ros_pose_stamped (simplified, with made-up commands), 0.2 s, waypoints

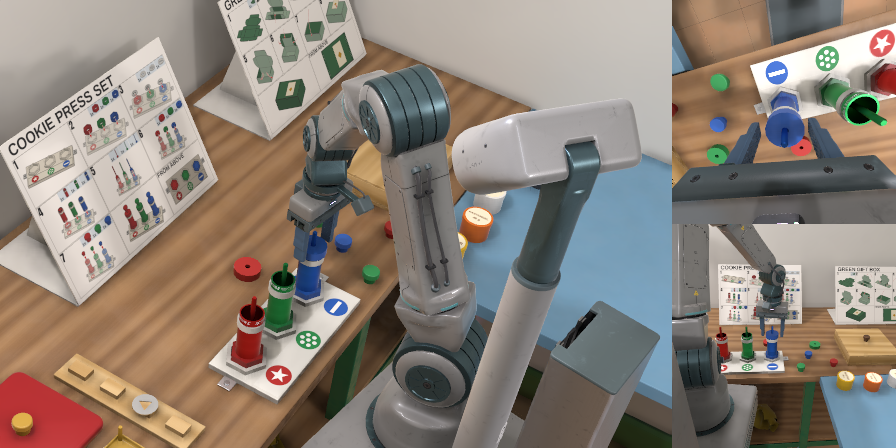R 396 -152 126, 0 -1 -100, 2 100 -1, 61. Base. Camera -344 1018 1367, 39 -65 -65, -78 -61 13
pose: {position: {x: 0.3960, y: -0.1521, z: 0.1264}, orientation: {x: -0.012, y: -1.000, z: 0.004, w: 0.002}}
gripper: {position: 0.0606}
base: {forward: 0.0000, left: 0.0000, turn_left: 0.000}

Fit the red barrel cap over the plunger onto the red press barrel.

pose: {position: {x: 0.4019, y: -0.1496, z: 0.1473}, orientation: {x: 0.027, y: -1.000, z: 0.004, w: 0.002}}
